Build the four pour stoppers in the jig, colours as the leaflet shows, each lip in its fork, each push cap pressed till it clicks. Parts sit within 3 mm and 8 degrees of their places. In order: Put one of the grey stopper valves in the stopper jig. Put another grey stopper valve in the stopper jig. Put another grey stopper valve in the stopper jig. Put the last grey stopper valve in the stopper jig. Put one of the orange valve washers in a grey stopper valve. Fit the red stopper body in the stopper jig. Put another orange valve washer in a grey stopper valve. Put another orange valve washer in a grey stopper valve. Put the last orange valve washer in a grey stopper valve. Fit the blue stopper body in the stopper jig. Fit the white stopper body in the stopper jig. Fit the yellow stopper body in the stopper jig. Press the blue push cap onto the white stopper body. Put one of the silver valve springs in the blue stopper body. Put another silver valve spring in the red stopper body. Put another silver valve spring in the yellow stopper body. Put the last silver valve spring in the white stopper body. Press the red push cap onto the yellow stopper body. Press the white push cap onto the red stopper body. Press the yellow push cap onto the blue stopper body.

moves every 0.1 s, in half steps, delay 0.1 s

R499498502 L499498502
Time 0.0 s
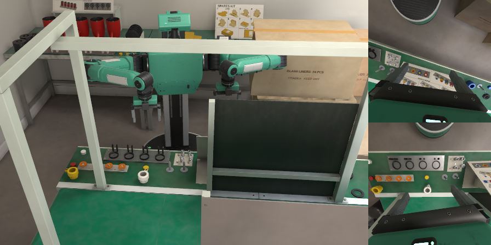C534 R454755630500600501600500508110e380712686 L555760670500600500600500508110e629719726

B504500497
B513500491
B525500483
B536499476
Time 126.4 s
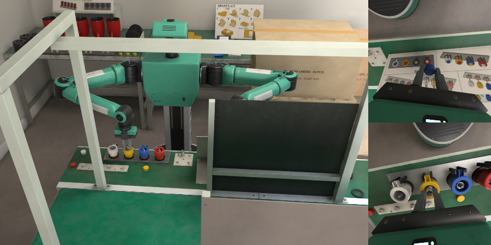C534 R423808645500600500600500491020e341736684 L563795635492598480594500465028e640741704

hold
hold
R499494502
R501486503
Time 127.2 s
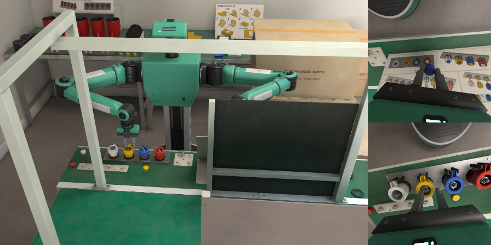C534 R428806645500600500600500491031e343735682 L563795636493598480594500465028e640741704

R617498505
R629500504
R633498504e612496419
R632498506e618496429
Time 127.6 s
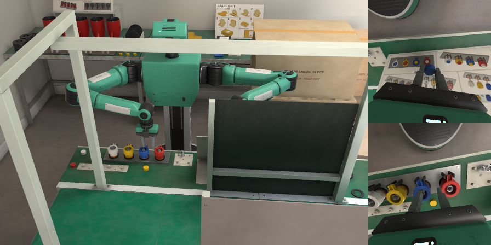C534 R454806645500600500600501491039e362733664 L563795635493598480594500465028e640741704

R631498505e625500439
R623500506
R612504506
R592508505
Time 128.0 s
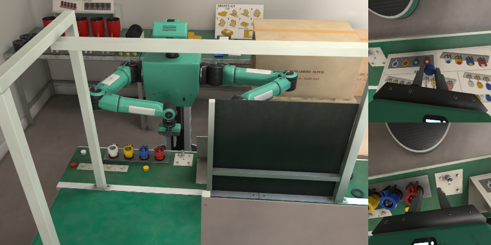C534 R483806646499600500600501491039e389733650 L563795635492598480594500465028e640741704

R566512503
R540516501
R518518500
R504514502
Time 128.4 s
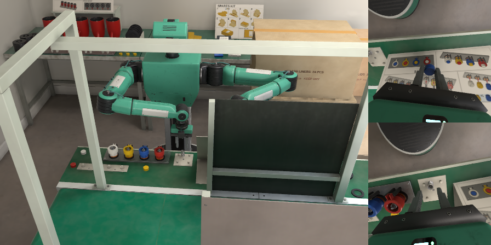C534 R496809647499600500600501491039e404736646 L563795635492598480594500465028e640741704

R499508502
R499504502
hold
hold
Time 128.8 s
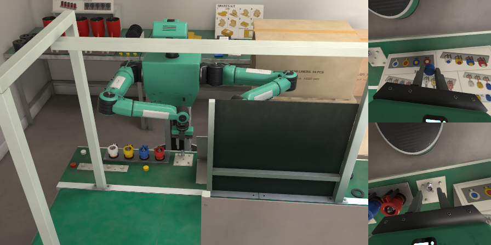C534 R496811647500600500600500491039e405737646 L563795635492598480594500465028e640741704

hold
R497508501
R498516504
R498524504
R499526502
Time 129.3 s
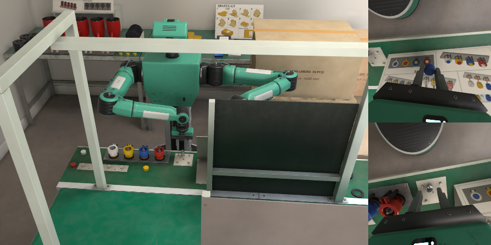C534 R496813647500600500600500491039e405739646 L563795635492598480594500465028e640741704

R499520502
R499512502
hold
hold
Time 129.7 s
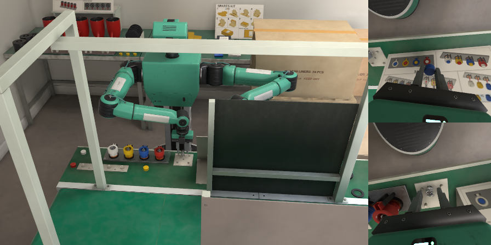C534 R496818647500600500600500491039e406741646 L563795635492598480594500465028e640741704

R498498504500500500461
hold
hold
hold
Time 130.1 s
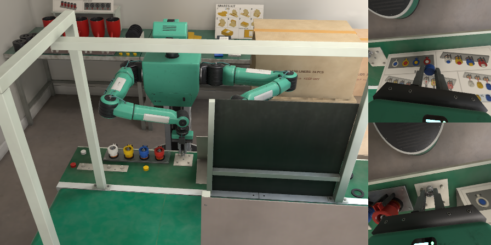C534 R496818647500600500600500491020e406741646 L563795635492598480594500465028e640741704

hold
hold
R499484502 L487498502
R497468501 L471498503
R490442502 L446496504
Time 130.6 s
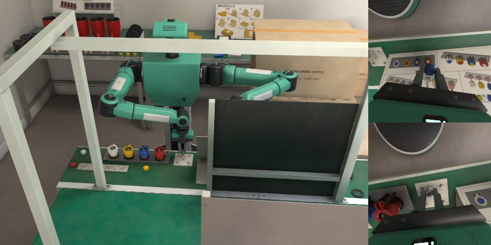C534 R496816647500600500600500491020e406741646 L562795636492598480594500465028e640741703

R481422501 L423496505
R450426501e450454514 L410498505e458482408
R418442502e418462523 L402498505e449478403
R390466503e395480533 L402496505e443480407
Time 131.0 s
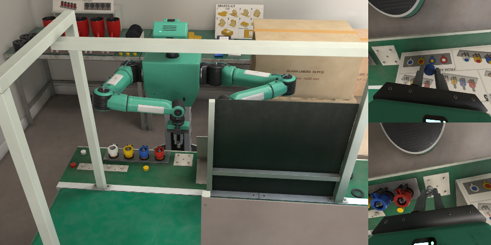C534 R491803647500600500600500491020e399732647 L547795636493598480594500465028e634738688

R375484502e378494544 L407496506
R370492502e379500554 L424498503
R368494503e380498566 L440498503
R368496503 L460498504500500500500
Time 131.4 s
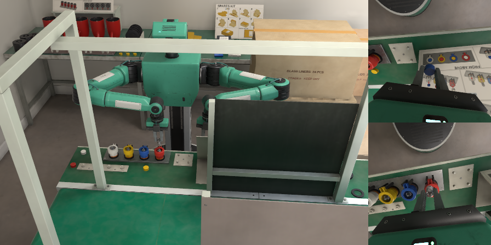C534 R461798647501600500600499491020e373729657 L526795636493598480594500465028e622734669

R368494501 L476498503
R368494501 L487498502
R370494502e406508598
R374496504e419504600
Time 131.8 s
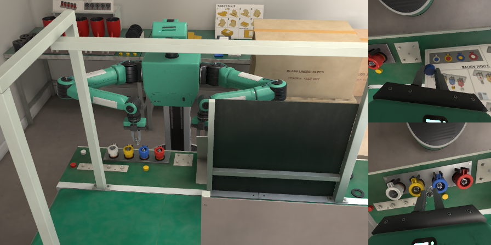C534 R432797647501600500600499491020e348731676 L521795637493598480594500465028e616733663

R384496502
R402496501
R421498500
R445502501
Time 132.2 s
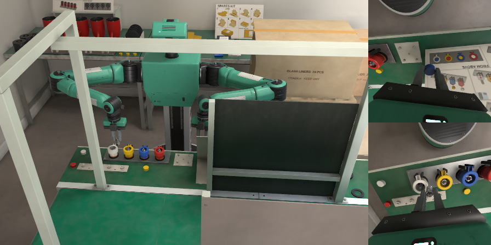C534 R408796647501600500600499491020e332733697 L521795637493598480594500465028e616734663

R468506501
R486508502
R497508501
R502504501
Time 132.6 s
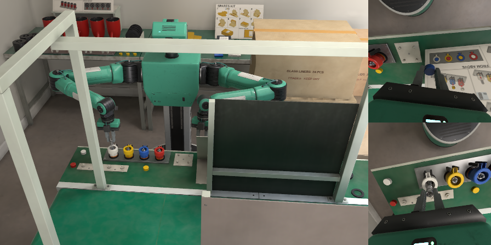C534 R402798647500600500600500491020e329735704 L521795637493598480594500465028e616733663

R501502503
hold
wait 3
R502498501
R503498499 L504500502
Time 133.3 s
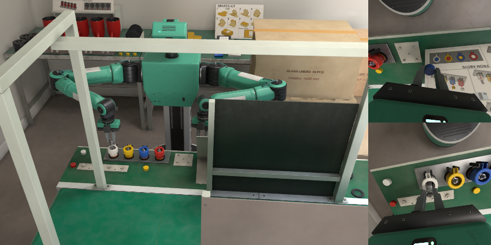C534 R402799647500600500600500491020e329735704 L521795637493598480594500465028e616733663

hold
hold
R501498503
hold
hold
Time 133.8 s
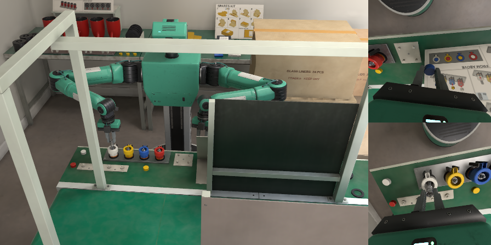C534 R402799647500600500600500491020e329735704 L521795637493598480594500465028e617734664

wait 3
R501506503
R500516504
R500520504
R501522503
R502526501
